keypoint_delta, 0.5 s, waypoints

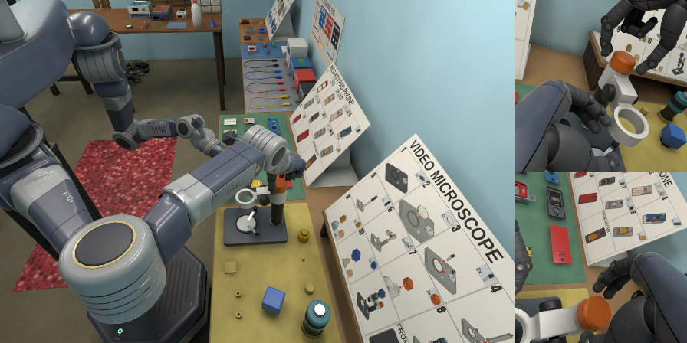R 60 541 498, 0 100 0, 53 0 85, 47, tips 15 16 124, 24 77 126, 6 78 125, -10 40 66, -22 39 59. L -55 597 532, 15 50 -85, -99 0 -17, 30, tips 15 -24 124, 24 -70 126, 6 -69 125, -10 -40 66, -22 -39 60. Base. Camera 739, 0 71 71, 100 -1 0

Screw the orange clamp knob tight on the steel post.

R499501500557500499444500503t500500500i500500500m500500500r500500500l500500500 L501501500494499499503498500t500500500i500500500m500499500r500501500l501500500 B500500500
